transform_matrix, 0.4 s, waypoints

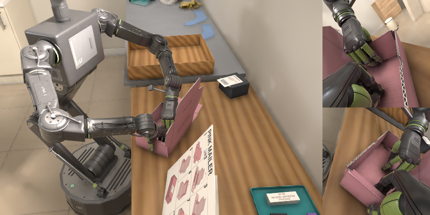R 495 -162 809, -1 -7 -100, 0 100 -7, 20, tips 15 31 126, 22 67 127, 3 65 129, -16 60 122, -26 54 108. L 501 -42 795, 6 -22 -97, -24 94 -23, 0, tips 13 -47 118, 23 -48 125, 3 -49 124, -12 -51 122, -27 -53 109. Base. Camera 855 -857 1639, -33 71 -62, 92 39 -3
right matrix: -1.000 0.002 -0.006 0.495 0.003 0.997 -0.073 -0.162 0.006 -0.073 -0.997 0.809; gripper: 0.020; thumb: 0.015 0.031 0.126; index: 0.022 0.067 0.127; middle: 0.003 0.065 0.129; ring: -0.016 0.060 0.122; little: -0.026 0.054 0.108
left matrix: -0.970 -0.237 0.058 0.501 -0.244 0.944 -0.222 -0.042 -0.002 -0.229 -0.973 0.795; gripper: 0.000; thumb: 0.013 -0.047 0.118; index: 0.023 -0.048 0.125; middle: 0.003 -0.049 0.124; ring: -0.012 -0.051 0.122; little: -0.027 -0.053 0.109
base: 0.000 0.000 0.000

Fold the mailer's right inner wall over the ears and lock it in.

right matrix: -1.000 0.024 0.002 0.496 0.024 1.000 0.010 -0.165 -0.002 0.010 -1.000 0.810; gripper: 0.003; thumb: 0.016 0.068 0.109; index: 0.022 0.064 0.127; middle: 0.003 0.058 0.126; ring: -0.013 0.049 0.117; little: -0.024 0.048 0.105
left matrix: -0.970 -0.239 0.042 0.497 -0.242 0.949 -0.203 -0.037 0.009 -0.207 -0.978 0.781; thumb: 0.010 -0.040 0.120; index: 0.025 -0.052 0.126; middle: 0.003 -0.050 0.126; ring: -0.012 -0.052 0.122
